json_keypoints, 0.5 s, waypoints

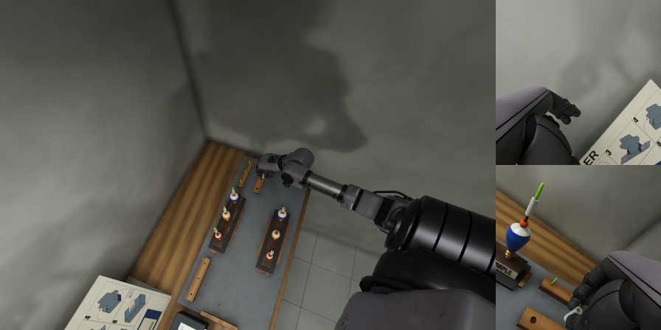R 399 -450 133, 8 0 -100, 98 17 8, 1, tips 15 39 124, 21 57 125, 5 53 125, -12 41 60, -27 39 54. L 450 340 395, 0 0 -100, -100 0 0, 96, tips 15 12 123, 26 -105 124, 5 -106 125, -16 -106 122, -40 -102 103. Base. Head -54 60. Camera 199 -54 987, 29 -40 -87, -81 -58 0
{"right": {"points": [389.2, -450.1, 252.2, 388.5, -451.5, 131.7, 409.5, -447.8, 133.5], "thumb": [14.8, 38.8, 124.3], "index": [21.4, 57.4, 124.8], "middle": [5.0, 53.1, 125.2], "ring": [-11.5, 41.1, 59.9], "little": [-27.4, 38.6, 54.1]}, "left": {"points": [449.9, 340.2, 515.4, 391.9, 340.0, 395.5, 507.9, 340.0, 395.4], "thumb": [15.0, 12.0, 123.1], "index": [25.9, -105.4, 124.4], "middle": [5.0, -106.2, 125.3], "ring": [-16.1, -106.3, 121.7], "little": [-39.7, -102.0, 103.2]}, "base": [0.0, 0.0, 0.000], "head": [-0.948, 1.052]}

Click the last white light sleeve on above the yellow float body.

{"right": {"points": [311.4, -374.3, 302.5, 312.3, -374.1, 182.1, 331.9, -370.8, 183.9], "thumb": [15.0, 43.8, 122.7], "index": [21.3, 55.1, 124.0], "middle": [5.0, 50.8, 123.9], "ring": [-11.5, 41.9, 59.7], "little": [-27.1, 38.7, 54.7]}, "left": {"points": [449.5, 340.0, 515.6, 391.5, 340.0, 395.6, 507.5, 340.0, 395.6], "thumb": [15.0, 11.9, 123.1]}, "base": [-0.1, -0.4, 0.000]}
